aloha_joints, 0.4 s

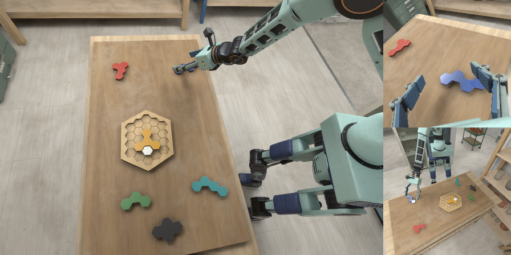R joints 19 51 -16 106 163 25 26, 611 -354 90, 64 -38 -67, -51 -86 -1, 106. Torso joints 399. Base. Camera 584 288 719, -5 -47 -88, -99 -11 12
[0.338, 0.885, -0.271, 1.849, 2.842, 0.436, 0.454, 0.77, 0.399, 0.000, 0.000, 0.000]

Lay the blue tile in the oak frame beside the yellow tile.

[0.274, 0.914, -0.344, 1.841, 2.842, 0.442, 0.525, 0.77, 0.399, 0.000, 0.000, 0.000]
